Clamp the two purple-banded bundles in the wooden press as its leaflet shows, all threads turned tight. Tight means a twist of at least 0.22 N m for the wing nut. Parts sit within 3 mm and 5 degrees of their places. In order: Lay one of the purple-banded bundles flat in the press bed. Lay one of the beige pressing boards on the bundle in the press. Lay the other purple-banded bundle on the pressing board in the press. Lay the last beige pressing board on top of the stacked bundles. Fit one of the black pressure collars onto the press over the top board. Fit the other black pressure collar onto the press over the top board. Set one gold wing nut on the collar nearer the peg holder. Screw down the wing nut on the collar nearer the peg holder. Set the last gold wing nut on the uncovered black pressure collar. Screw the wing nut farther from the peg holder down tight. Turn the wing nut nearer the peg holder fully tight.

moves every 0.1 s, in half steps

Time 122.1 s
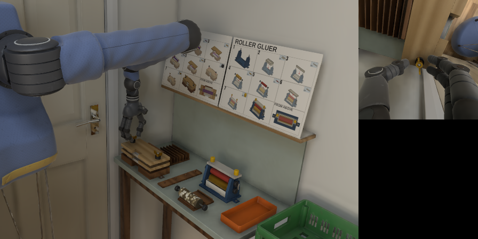C520 R452677668503600503439505421044t500466677i515532679m485533678e504544585

hold
R502496489497500500500
R511490470495500503500
R507488450495498506500
R489492440496492505500e525490474
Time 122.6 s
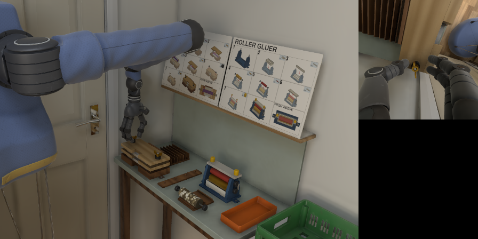C520 R453676662501600501439501421044t500466677i515533679m485533678e509543581

R467498447499488502500
R450498467498488499500
R443498492498488499500
R446498522499488502500
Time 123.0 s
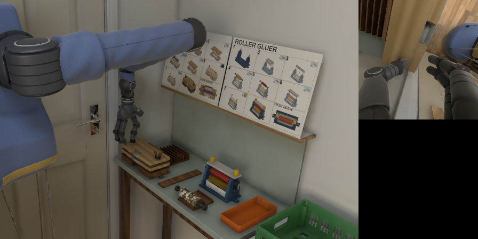C520 R445676655501600500446501416046t500464677i515533679m485533678e508541582

R466500542499486502500
R495500554500486500500t500501500
R523498549500486500500
R546498532500488500500t500498500
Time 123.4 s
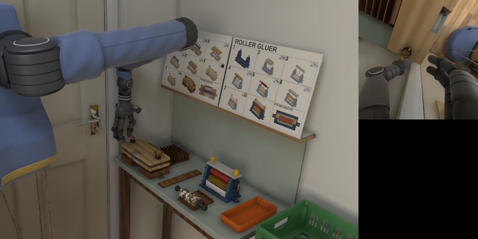C520 R443676664501600499455500411042t500469676i515533679m485533678e502542587

R556498506500488500500
R555496479501488498500t500497501e531488471
R538496456501488498500t500497501e535486466
R512498441500488500500t500498500e535492466
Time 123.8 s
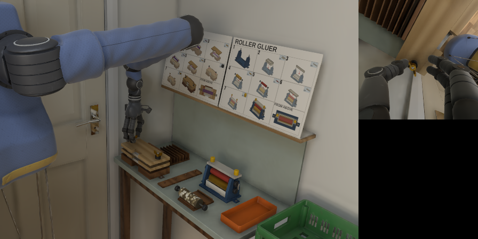C520 R453676663501600500462500408045t500465677i515533679m485533678e507539582

R482500444500488500500e521496479
R456498462500488500500t500502499
R447498488498488499500
R446498516498488499500t500504500
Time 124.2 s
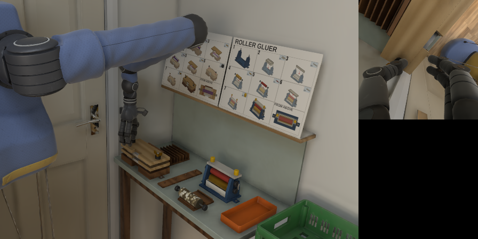C520 R448676654501600500472500404047t500463677i515533679m485533678e508538581

R462498541500486500500t500503500
R487498555499486502500t500502500
R516498551499488502500t500499500
R541500538500488500500
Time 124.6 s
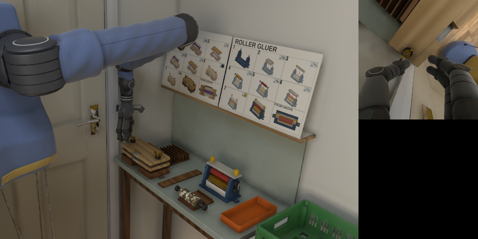C520 R444676662501600499480499402042t500469676i515533679m485533678e502539587

R555498513503488500500t500497501e515494486
R557496483503488500500t500496501e529490473
R543496460501488498500e535490466
R519498445500488500500e530490468
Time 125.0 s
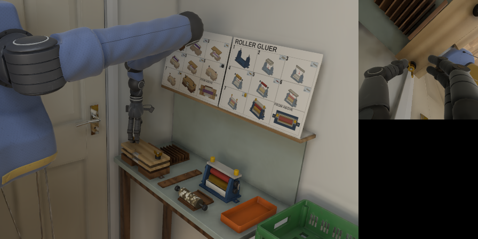C520 R456676662501600500490500400047t500464677i515533679m485533678e507536582

R489500445500488500500
R463498457498488499500t500502499
R449498482498488499500t500503499
R445498511498486499500
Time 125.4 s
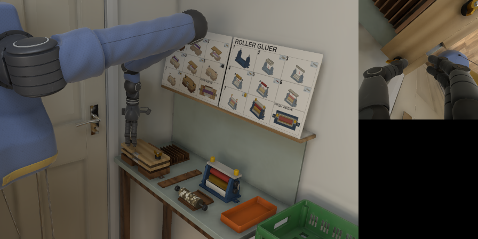C520 R452677653501600500498500400047t500463677i515533679m485533678e508534581

R458498535499486502500t500502500
R478500552499486502500
R509500553500488500500
R536498544500488500500
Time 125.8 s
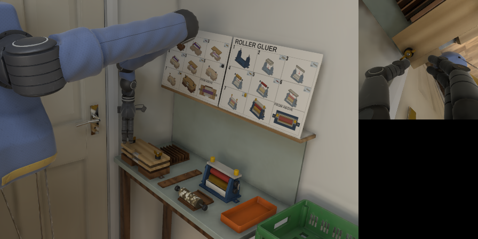C520 R447677662501600499509499400042t500468676i515533679m485533678e501535587

R554498520500488500500t500497501
R559498493501488498500e520488480
R546496469501490498500t500498500
R523496449
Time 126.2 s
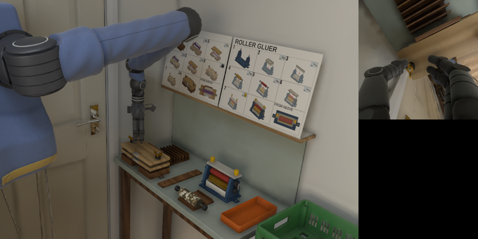C520 R458677663501600500518500402047t500464677i515533679m485533678e505532583

R492498442
R464498453
R446498477500500500500t500503500
R439500503t500504500
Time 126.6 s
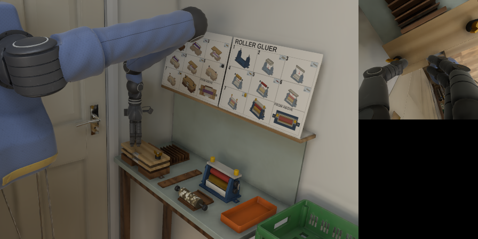C520 R453677653501600500518500402046t500464677i515533679m485533678e508532580

R450500530t500502500
R469500550
R498498557t500498500
R527498548e485504514
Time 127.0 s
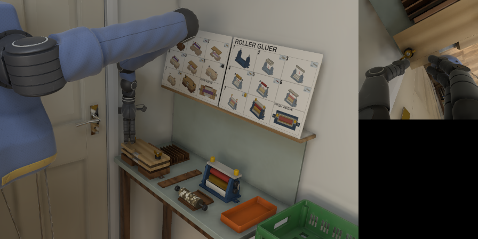C520 R447677662501600500518499402042t500468676i515533679m485533678e501534587

R546498524t500497500
R554496496t500497500
R544496477t500498500
R527496473
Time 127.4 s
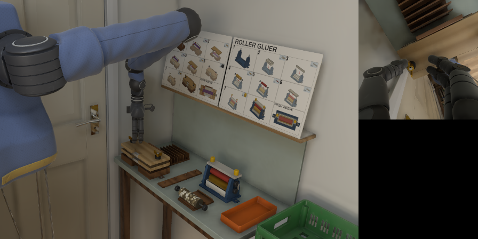C520 R457677663500600500518500402047t500464677i515533679m485533678e505533584

R501498474500516500500
R486500474500544500500t500502500
R476500476498566499500t500504500e511526494
R469498478498574499500
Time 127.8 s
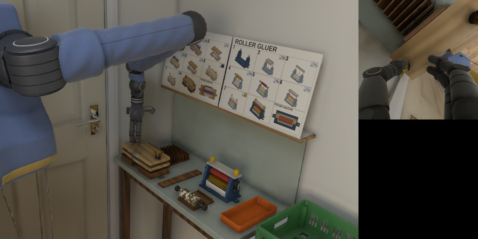C520 R456677658500600500490500400049t500461677i515533679m485533678e508536580

R464500484498574499500t500506499
R460500489500574500500t500507499
R458500493500572500500t500508499
R456500499500572500500t500509498
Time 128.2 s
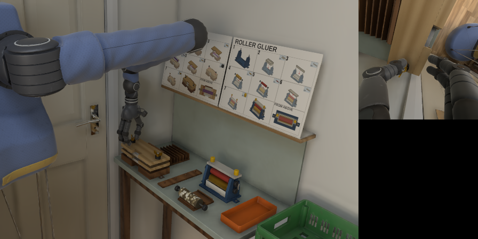C520 R449677657501600500440501420051t500460678i515533679m485533678e509543580

R454500507500574500500t500511498e483536520
R453500515499574502500t500513497e482534521
R461500514499554502500t500515497
R471500509499524502500t500517497
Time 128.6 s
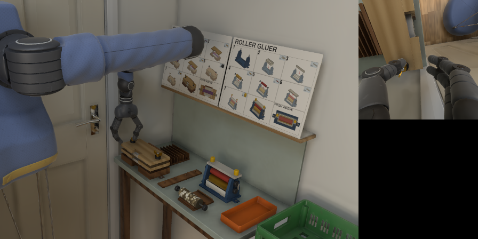C520 R444677659501600500409501459053t500457678i515533679m485533678e507548583

R479500503t500519496
R482500503500498503500t500520496
Rt500522496
Rt500523495
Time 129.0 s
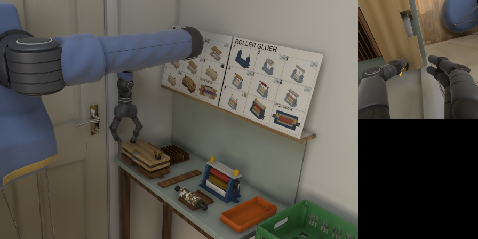C520 R443677659502600500407501463052t500458677i515533679m485533678e506549584

Rt500524495
R480500501t500525494
R483500501t500526494
R486498501t500526493
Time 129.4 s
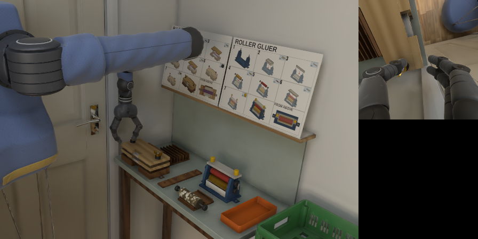C520 R443677659502600500407501463050t500461677i515533679m485533678e506549584

R494498500t500526493
R506496500t500526493
R511484499t500524493
R510460498
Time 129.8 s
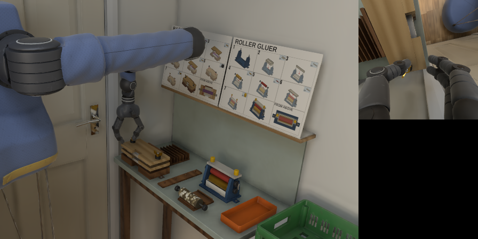C520 R447677660501600500407501462037t500473675i515533679m485533678e508549582

R514446491500492500500t500514495
R528448477500484500500t500498501
R550466458500474500500t500483505e542468452
R565484440500464500500t500481506e551472438
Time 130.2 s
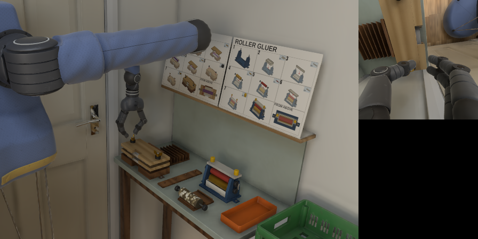C520 R453667654501600500412501452031t500480673i515533679m485533678e514541575

R572496430500460500500e553474430
R574498424498458499500t500493501
R572494427497458500500
R570496429497458500500
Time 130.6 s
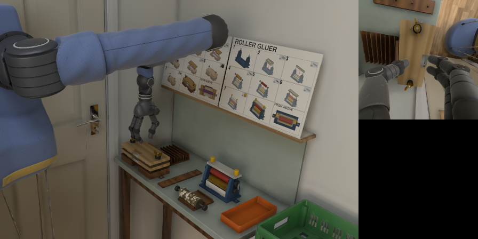C520 R467667641501600500428501430044t500466677i515533679m485533678e526535559

R570500429500460500500
R568502432500462500500e540488426
R554512444498470499500e530494444
R536530462498480499500e519510466
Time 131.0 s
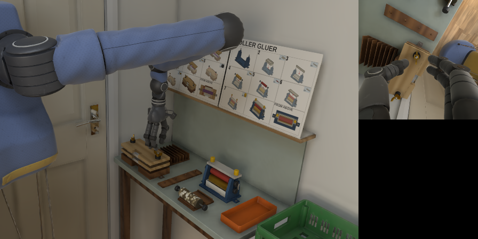C520 R483667626501600500451501413045t500466676i515533679m485533678e535533543

R514542481497490500500
R504538493
R498526499
R497510500501500498500
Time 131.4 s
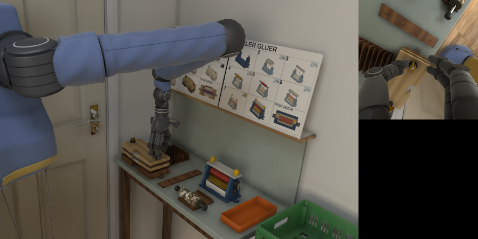C520 R486676622500600499457499410045t500465676i515533679m485533678e536537543

hold
hold
hold
R495502485
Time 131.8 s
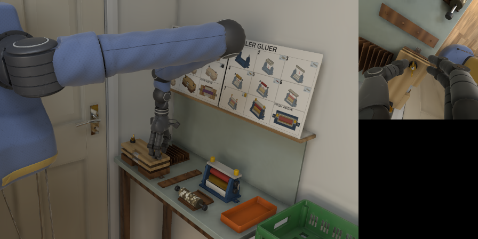C520 R486676622501600500457500410045t500465676i515533679m485533678e536538542

R492504472500502500500
R488502471500512500500
R483498480500526500500
R475500486500544500500t500504500
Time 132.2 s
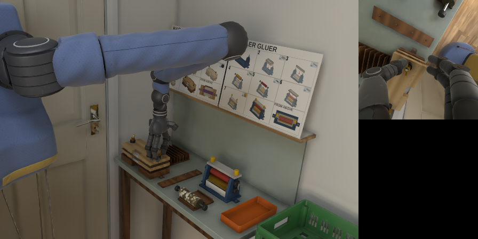C520 R484677618501600500449501414050t500461677i515533679m485533678e537539539

R470500492500558500500t500506500e499518507
R466500497500566500500t500508499
R463500502499568502500t500510499
R462502507499568502500t500512498
